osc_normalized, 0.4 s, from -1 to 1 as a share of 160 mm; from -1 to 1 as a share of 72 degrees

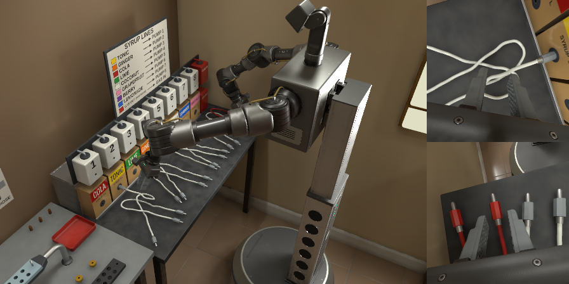R 456 -340 51, -55 -4 -83, -6 100 0, 28. L 547 449 130, 21 37 -90, 89 -46 2, 29. Camera -325 1288 1295, 41 -67 -62, -84 -53 1

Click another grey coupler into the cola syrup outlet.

[0.054, 0.055, 0.134, -0.003, -0.010, -0.102, 0.48, -0.235, 0.001, 0.037, -0.028, 0.004, 0.513, 0.48]
